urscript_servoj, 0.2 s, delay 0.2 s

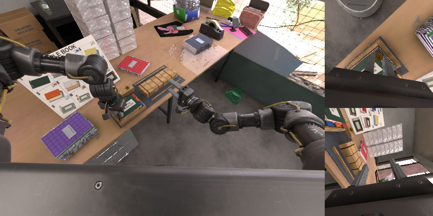R joints 55 33 -110 107 48 -19 -42, 554 -33 935, 73 68 0, 0 0 100, 60. L joints 88 35 -111 117 -71 -11 162, 433 237 846, 0 0 -100, 15 99 0, 20. Torso joints 748. Base. Camera 119 2 1428, 52 1 -85, 2 -100 0
servoj([0.9522, 0.5752, -1.9137, 1.8708, 0.8393, -0.3396, -0.7355]) # right
rq_move(116) # right
servoj([1.5414, 0.6066, -1.9425, 2.0395, -1.2326, -0.1909, 2.8206]) # left
rq_move(208) # left
set_torso([0.748])
set_base([0.000, 0.000, 0.0000])

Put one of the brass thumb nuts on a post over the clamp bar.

servoj([1.5230, 0.6039, -1.9463, 2.0232, -1.2227, -0.2052, 2.8066]) # left
rq_move(255) # left
set_base([0.000, 0.000, -0.0001])
